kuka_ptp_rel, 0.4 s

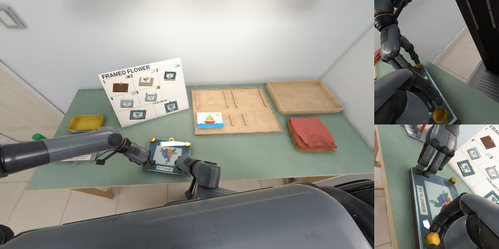R joints -9 40 -65 125 -15 -54 40, 299 -23 803, 0 0 -100, 81 59 0, 16, tips 16 31 123, 25 65 124, 6 62 124, -14 43 56. L joints 47 70 -84 117 102 -43 -74, 355 158 807, -1 1 -100, 40 92 0, 30, tips 16 -23 124, 26 -71 125, 6 -70 125, -13 -40 67. Torso joints 728. Base. Head -9 57. Camera 119 -10 1469, 54 -8 -84, -16 -99 0

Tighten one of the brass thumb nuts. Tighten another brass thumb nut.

R: PTP_REL {A1 -0.02, A2 -0.03, A3 -0.03, A4 0.00, A5 -0.06, A6 -0.02, A7 0.01}
R: GRIP(0.7)
R: SET_thumb({thumb_x -0.7, thumb_y -5.3, thumb_z 2.0})
R: SET_index({index_x 0.0, index_y 2.8, index_z 0.8})
R: SET_middle({middle_x 0.0, middle_y 2.4, middle_z 1.0})
L: PTP_REL {A1 -0.25, A2 0.97, A3 -0.54, A4 0.85, A5 -0.56, A6 2.74, A7 2.83}
L: GRIP(30.8)
